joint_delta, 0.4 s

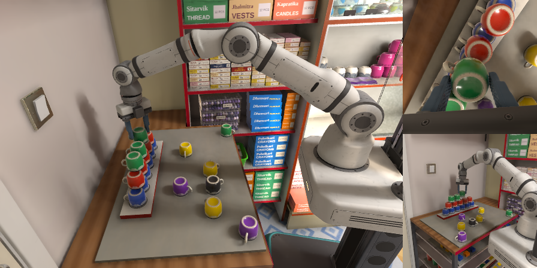R joints -2 55 56 0 70 41, 767 22 993, 0 0 -100, -63 -78 0, 55. Torso joints 539. Base. Camera 366 706 1441, 20 -83 -53, -98 -21 -4

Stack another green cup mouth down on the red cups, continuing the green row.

R500512513500475500490 B500500500
